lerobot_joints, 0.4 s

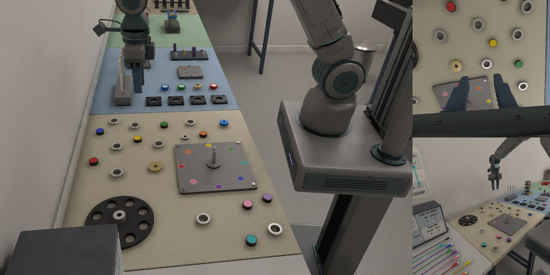R joints -6 29 0 90 0 62 3, 597 59 1065, 0 0 -100, 6 -100 0, 37. Torso joints 555. Base. Camera 414 880 1490, 0 -81 -58, -100 -3 5
{"j1.pos": -6.0, "j2.pos": 28.6, "j3.pos": 0.3, "j4.pos": 89.6, "j5.pos": 0.0, "j6.pos": 62.1, "j7.pos": 2.6, "grip.pos": 33, "t1.pos": 554.7, "forward.pos": 0.0, "left.pos": 0.0, "turn_left.pos": 0.0}

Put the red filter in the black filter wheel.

{"j1.pos": -8.3, "j2.pos": 42.1, "j3.pos": 1.2, "j4.pos": 77.4, "j5.pos": -0.4, "j6.pos": 60.4, "j7.pos": 3.5, "grip.pos": 33, "t1.pos": 554.7, "forward.pos": 0.0, "left.pos": 0.0, "turn_left.pos": 0.0}
